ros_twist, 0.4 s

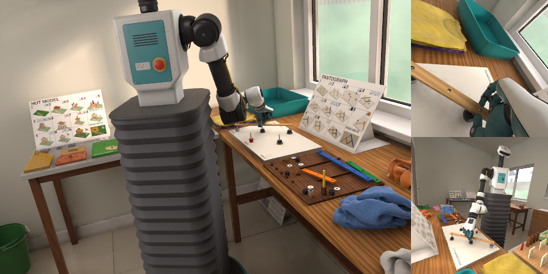R 505 -336 48, 1 -2 -100, 94 -33 2, 6, tips 18 32 106, 19 61 108, 6 45 63, -11 43 56, -22 41 51. Base. Camera -1211 -392 634, 92 19 -34, 16 -98 -12

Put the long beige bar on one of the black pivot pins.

twist: {linear: {x: 0.002, y: 0.000, z: -0.012}, angular: {x: 0.00, y: 0.00, z: 0.00}}
gripper: {position: 0.000}
thumb: {thumb_x: 0.000, thumb_y: 0.000, thumb_z: 0.000}
index: {index_x: 0.000, index_y: 0.000, index_z: 0.000}
middle: {middle_x: 0.000, middle_y: 0.000, middle_z: 0.000}
ring: {ring_x: 0.000, ring_y: 0.000, ring_z: 0.000}
little: {little_x: 0.000, little_y: 0.000, little_z: 0.000}
cmd_vel: {linear: {x: 0.000, y: 0.000}, angular: {z: 0.000}}
